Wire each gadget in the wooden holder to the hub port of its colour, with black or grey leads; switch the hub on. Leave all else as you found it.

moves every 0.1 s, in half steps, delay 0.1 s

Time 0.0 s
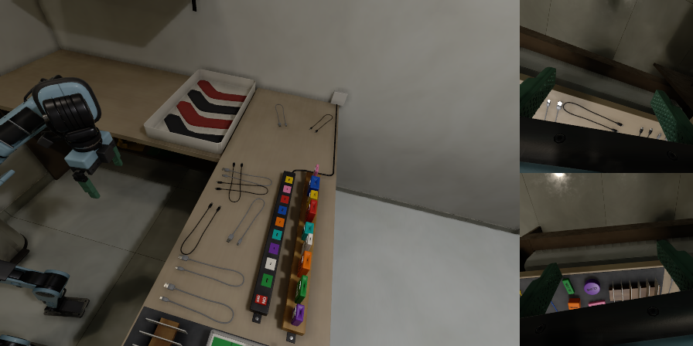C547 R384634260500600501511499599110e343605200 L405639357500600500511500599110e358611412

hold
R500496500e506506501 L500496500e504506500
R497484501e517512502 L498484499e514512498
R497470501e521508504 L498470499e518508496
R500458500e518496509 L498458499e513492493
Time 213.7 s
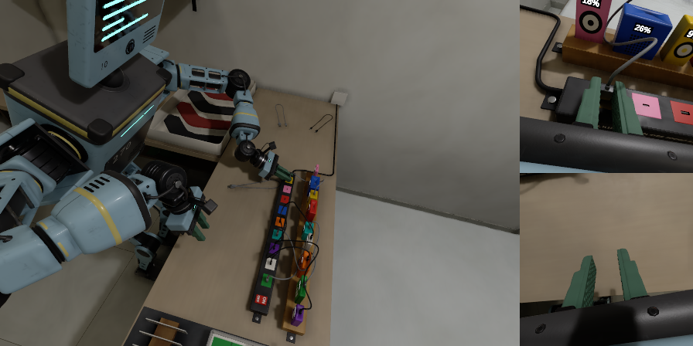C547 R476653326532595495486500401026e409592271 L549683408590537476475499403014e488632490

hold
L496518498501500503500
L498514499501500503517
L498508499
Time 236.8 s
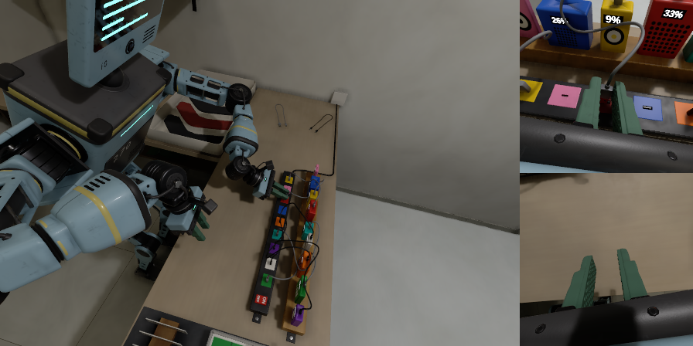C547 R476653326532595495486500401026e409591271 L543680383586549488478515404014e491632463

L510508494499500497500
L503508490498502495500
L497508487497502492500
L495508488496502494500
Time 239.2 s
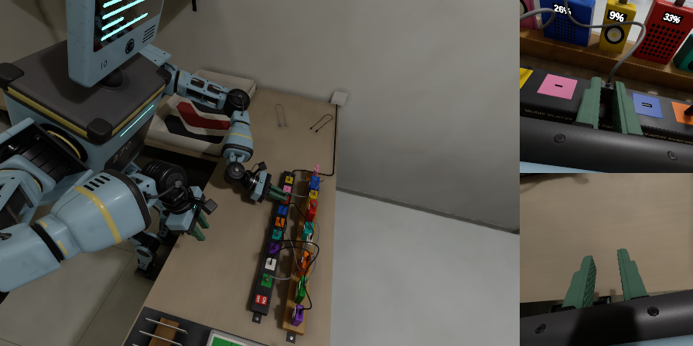C547 R476653326532595495486500401026e409591271 L542684383592532479478499403014e489640467

L498512499501500503517
L500506500
L500502500500500500500
L496498496
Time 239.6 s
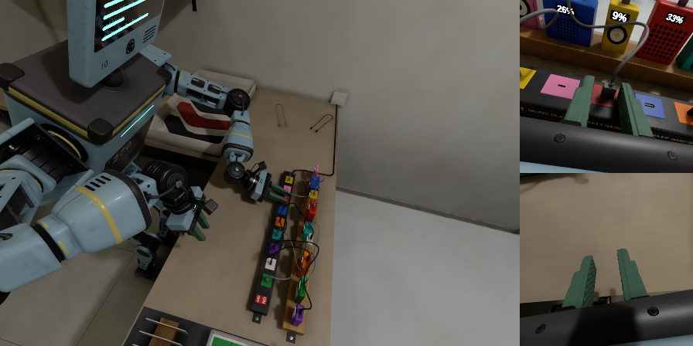C547 R476653327532595495486500401026e409591271 L542684384592532479478500402031e489640467

L489496499
L475488505
L461482512
L453470514
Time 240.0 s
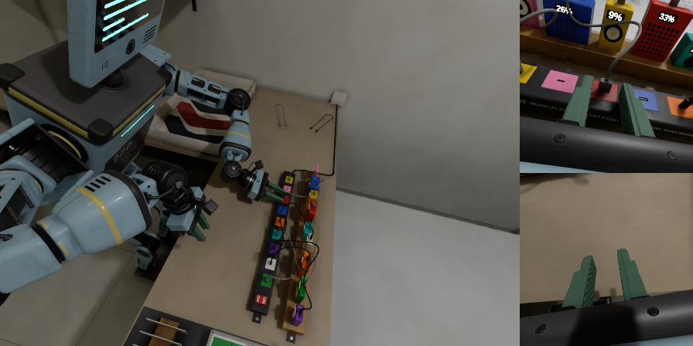C547 R476653326532595495486500401026e409591271 L537681384592532479478499403031e489640469

L447458516500498500490
L452452525501492507500e507474513
L463456537503482517500
L479470550504468527500
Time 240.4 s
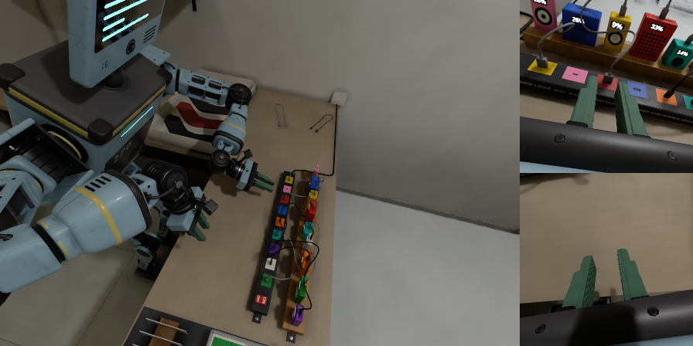C547 R476653326532595495486500401026e409591271 L527672390591537485484499401021e490635472

L492484561504458536500
L495490567499452542500
L496492570496450543500
L495492569492450543500e503484513
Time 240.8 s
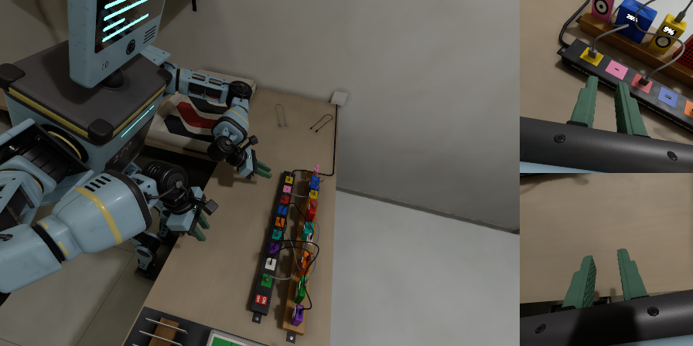C547 R476653326532595495486500401026e409591271 L525669404577563513518499402021e490634473

L495492564488452541500e506458519
L495490563484452541500e506444528
L494490562482450540500e503444535
L492488561478450538500e498446544
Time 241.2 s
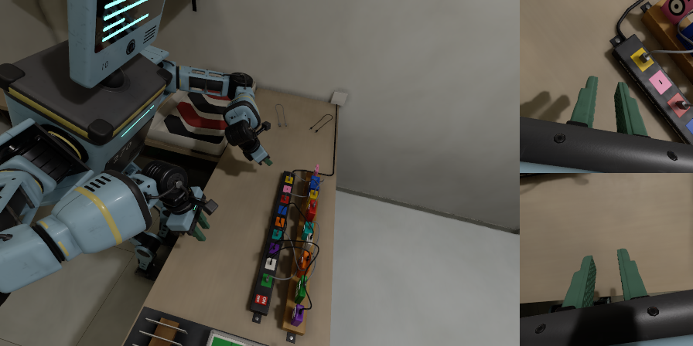C547 R476653326532595495486500401026e409591271 L524667418546585527553499415021e491624479

L491488558474452534500e493446555
L491488554470452532500e487462561
L492486552467452530500e482488567
L495486551464452527500e477504573
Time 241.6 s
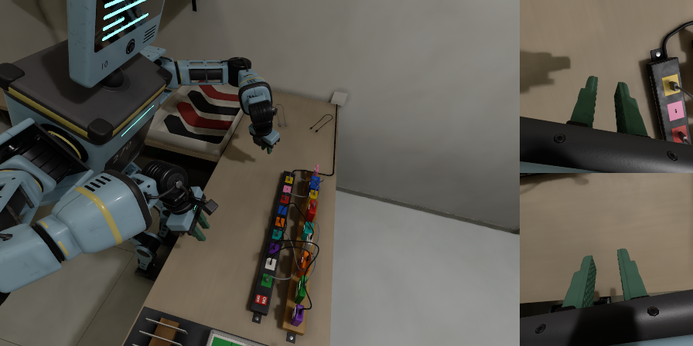C547 R476653326532595495486500401026e409591271 L522664430514597517580499440021e488616493

L496486552463452524500e471512575
L497484550462452519500
L500484549461452516500
L502486546461454512500
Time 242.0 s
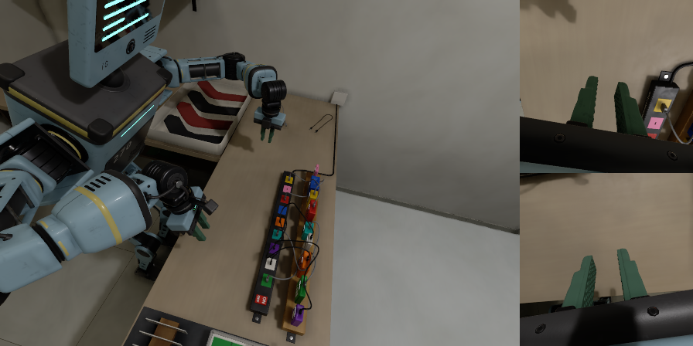C547 R476653326532595495486500401026e409591271 L521660441498599489596499473021e480619510

L504484540462456508500
L504488531471466504500
L503492521481480502500
L500496509490490502500
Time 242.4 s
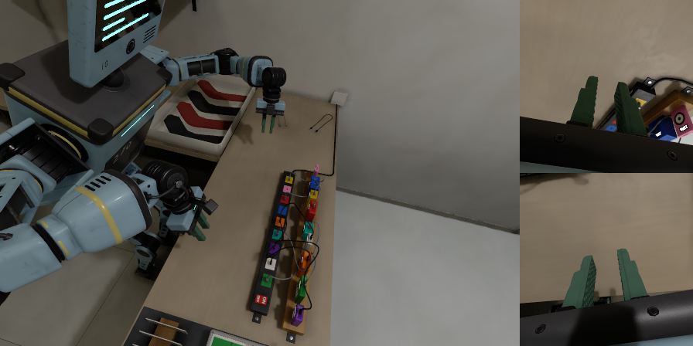C547 R476653326532595495486500401026e409591271 L522657448500594467600500499021e471621522

hold
hold
B501500500
B510500501
B523500502
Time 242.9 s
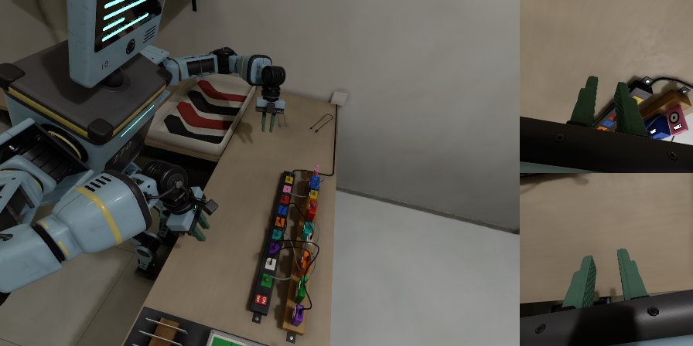C547 R476653326532595495486500401026e410591271 L522657449500594466600500500021e472621522

B534500502
R508504497501500503500 B536500502
B525500502
hold
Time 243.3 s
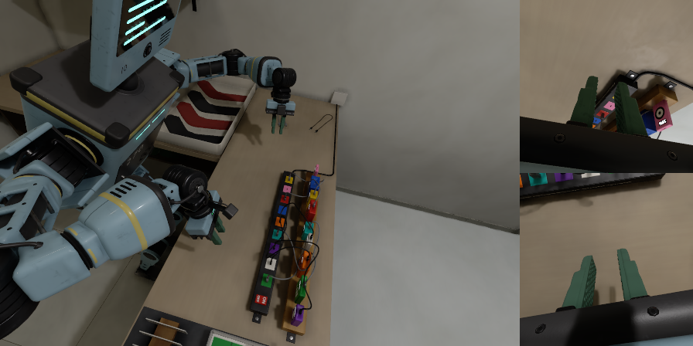C547 R492654323531595496486500401026e424591268 L536658446500594466600501501021e485621520

hold
hold
hold
hold
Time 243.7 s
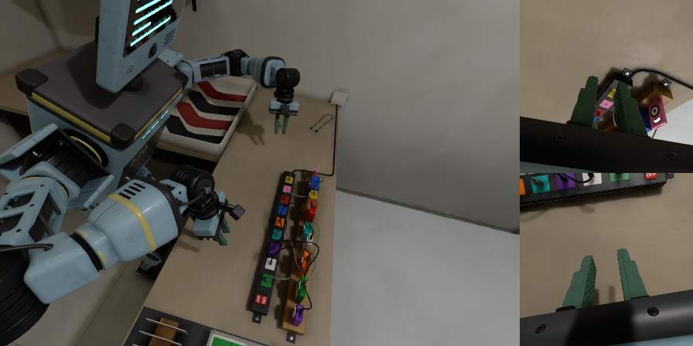C547 R490653324531595496486500401026e424591268 L535657446500594466600500501021e484621520

hold
hold
hold
hold
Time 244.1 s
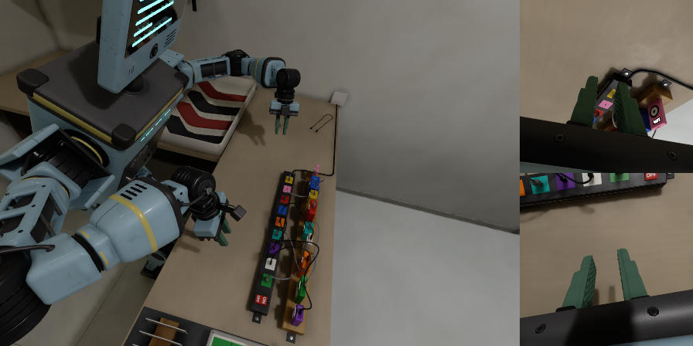C547 R491653324531595496486500401026e424591268 L536657446500594466600500501021e484621520

L505504512
L508510529
L512518551
L517524569
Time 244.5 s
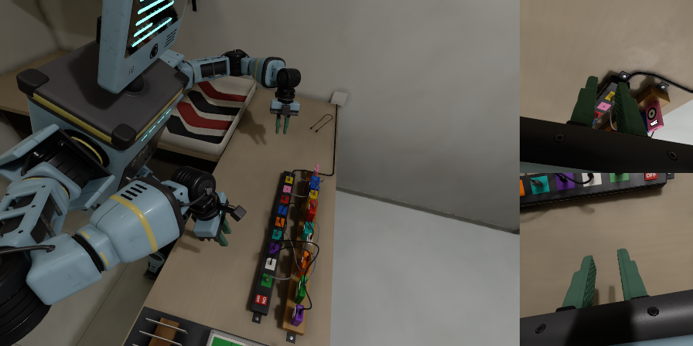C547 R491653323531595496486500401026e424591268 L537658450500594466600500501021e482622522

L520528581
L522530585
L523530588
L523530588
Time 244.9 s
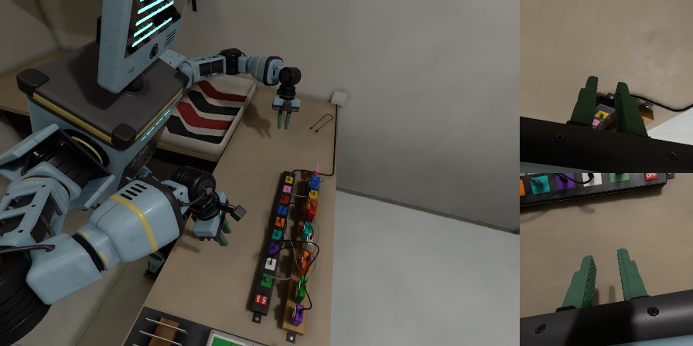C547 R491653324531595496486500401026e424591268 L542665468500594466600500501021e476623528

L523528588500502500500e485498512
L523530588e488496510
L523530588
L522530585
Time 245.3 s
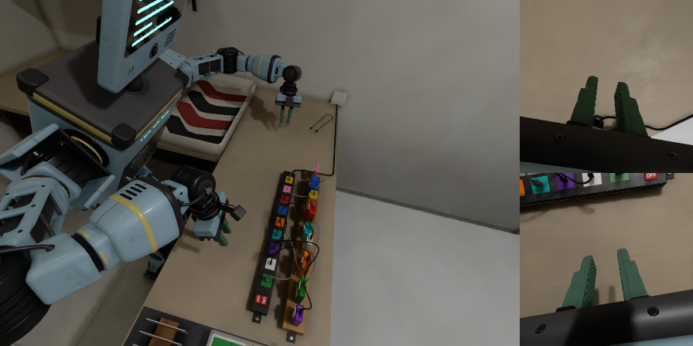C547 R491653324531595496486500401026e424591268 L547671488500594466600500500021e473623530

L521526582
L520526575
L515520555
L510514534
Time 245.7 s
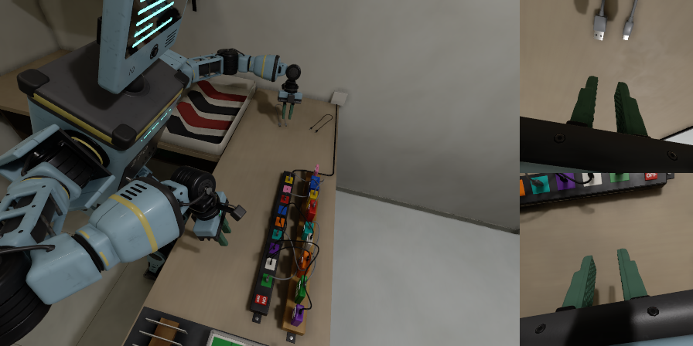C547 R491653324531595496486500401026e424591268 L551677505500594466600500500021e475625528

L504506518
hold
hold
hold
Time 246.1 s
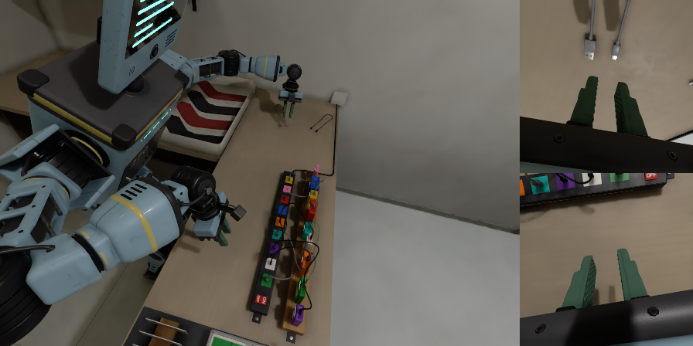C547 R491653323531595496486500401026e424591268 L552678508500594466600500500021e475625528

L502512505500498500500
L503526513500496500500
L504540520500494500500
L506548523500492500500
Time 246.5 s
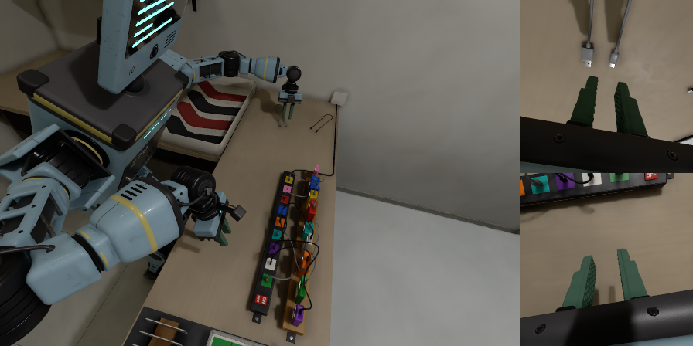C547 R491653323531595496486500401026e424591268 L553683511501594466600500503021e475627528

L505544516500494500500
L503536508500496500500
L501524503
L500516500
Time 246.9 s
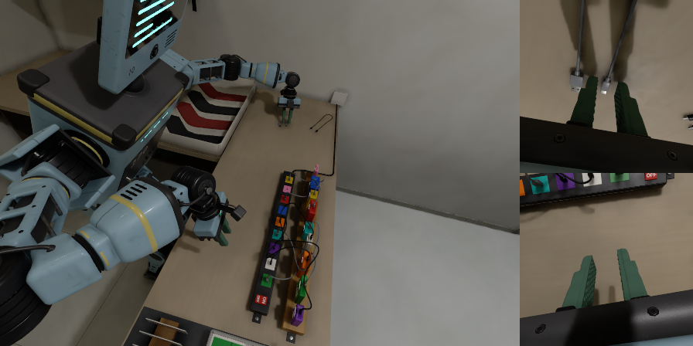C547 R491653324531595496486500401026e424591268 L553691513502594466600500506021e476630526

hold
hold
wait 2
L500502500500500500479
hold
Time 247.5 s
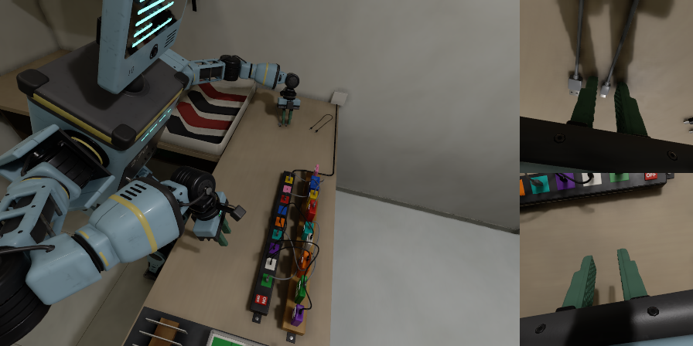C547 R491653323531595496486500401026e424591268 L554692513503594466600500506016e476630526

hold
hold
L497500501
L497494501
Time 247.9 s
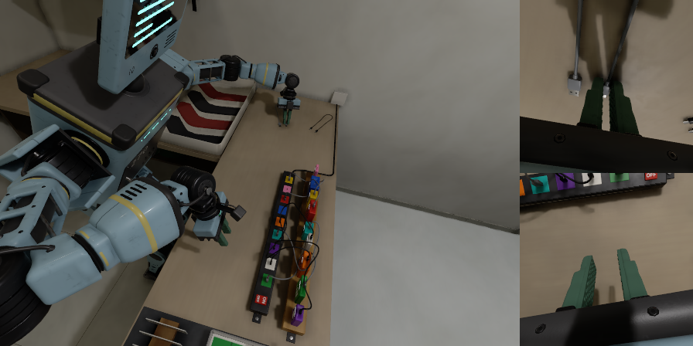C547 R491653323531595496486500401026e424591268 L553692513503594466600500506009e476630527

L498482499502502501500
L497464492504508500500
L491450482507518499500e499476506
L481440466516534499500e496470507
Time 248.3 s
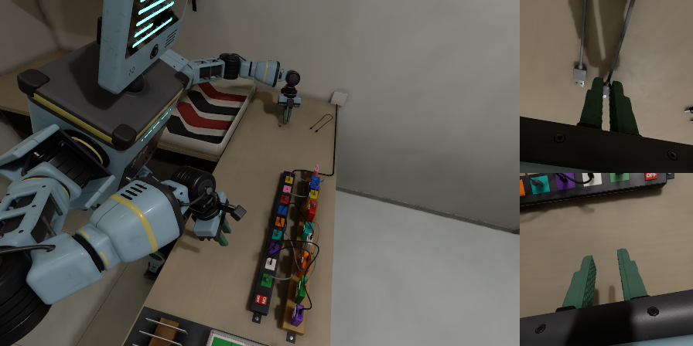C547 R491653324531595496486500401026e424591268 L552685511500595469600500499009e475627528

L472434453521550497500e497472505
L469430442525560495500e501474503
L470428440527562491500
L470430440526562488500
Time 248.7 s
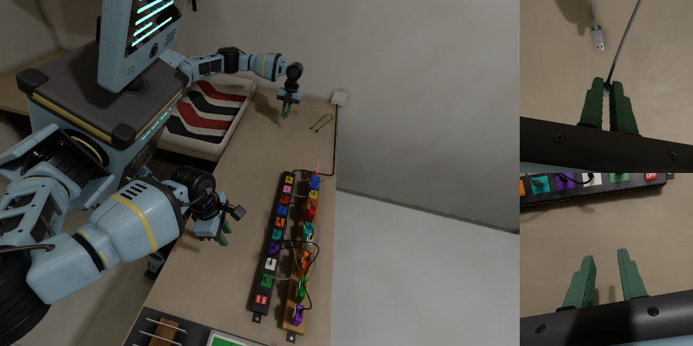C547 R491653323531595496486500401026e424591268 L546670500496599489591499459009e475621529

L471430438522562487500
L470434431521558486500
L469440424517554484500
L464446419513552482500
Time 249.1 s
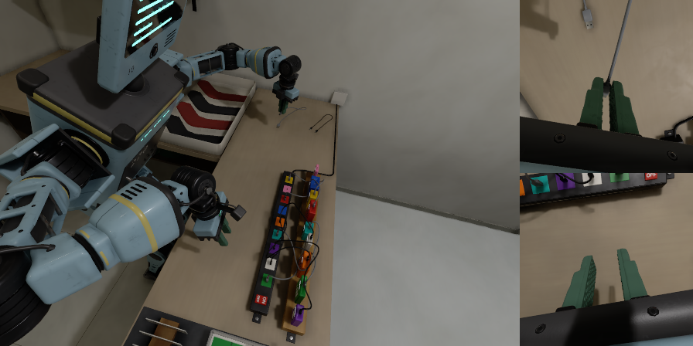C547 R491653324531595496486500401026e424591268 L539655484507600506564500423009e476617528

L463452417511548483500
L463452412509546482500e521482481
L463452412507546481500e522478479
L463452412505546480500
